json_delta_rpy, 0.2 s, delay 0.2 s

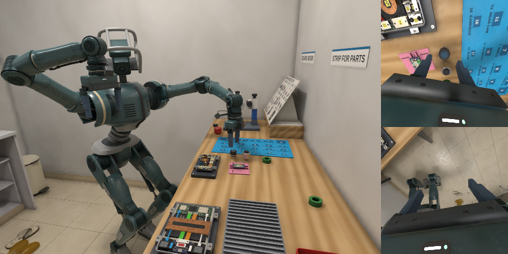R 337 -343 332, 0 0 -100, 0 -100 0, 110. L 599 163 87, 0 0 -100, 3 100 0, 59. Base. Camera 1010 -791 484, -55 78 -29, 83 56 -5

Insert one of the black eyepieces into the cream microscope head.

{"left": {"position": {"x": -1.0, "y": -0.5, "z": -10.5}, "rotation": {"roll": 0.0, "pitch": 0.0, "yaw": -0.5}}}
